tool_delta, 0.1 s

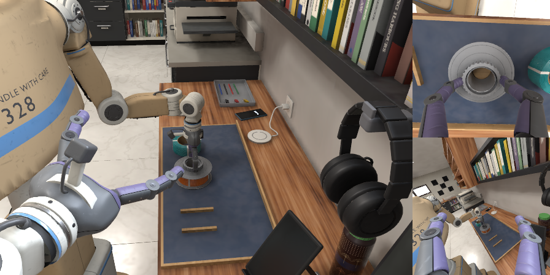R -100 260 377, 30 7 95, 87 39 -30, 126, tips 0 -74 146, 0 74 147. L -37 760 1007, 0 100 0, -19 0 98, 66, tips 0 42 146, 0 -41 147. Base. Camera 850, 1 54 84, 100 -1 0

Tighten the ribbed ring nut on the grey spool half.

R500500500500500500500 L500500500500500556485t500474495i500539489
